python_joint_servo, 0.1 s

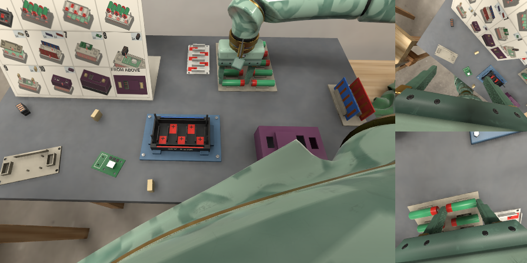R joints 90 65 -100 110 -125 92 -131, 427 -327 32, -1 0 -100, 49 87 0, 69. L joints 125 33 -97 86 157 -124 97, 492 174 318, 0 0 -100, 0 -100 0, 110. Torso joints 355. Base. Head -29 62. Camera 117 -31 472, 41 -23 -88, -48 -88 0
right.servo_j([1.566, 1.127, -1.743, 1.927, -2.184, 1.598, -2.287])
right.gripper.move(0.069)
left.servo_j([2.180, 0.570, -1.699, 1.502, 2.742, -2.171, 1.701])
left.gripper.move(0.110)
torso.move(0.355)
base.move(0.000, 0.000, 0.000)
head.move(-0.501, 1.083)

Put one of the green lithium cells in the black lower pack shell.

right.servo_j([1.593, 1.140, -1.732, 1.941, -2.171, 1.625, -2.304])
right.gripper.move(0.060)
left.servo_j([2.180, 0.571, -1.699, 1.504, 2.742, -2.171, 1.701])
base.move(0.000, 0.000, 0.001)
